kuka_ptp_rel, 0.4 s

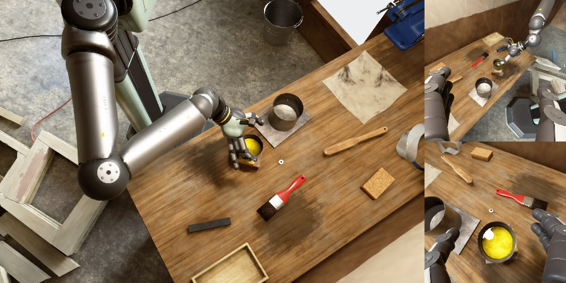R joints 71 71 -102 133 -33 -61 -142, 502 -283 194, 70 -7 -72, -11 -99 -1, 111, tips 0 -66 145, 23 63 147, 0 64 147, -23 102 129. L joints 93 45 -69 88 -72 41 148, 569 79 509, -7 -81 -58, -100 6 4, 126, tips 0 76 145, 23 -74 147, 0 -74 147, -23 -74 147. Torso joints 929. Camera 460 -633 1106, -9 32 -94, 97 24 -1

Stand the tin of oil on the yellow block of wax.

R: PTP_REL {A1 5.72, A2 -1.77, A3 5.92, A4 0.19, A5 -18.30, A6 5.77, A7 13.80}
R: GRIP(111.5)
L: PTP_REL {A1 -0.05, A2 0.11, A3 0.15, A4 0.31, A5 0.05, A6 -0.08, A7 0.21}
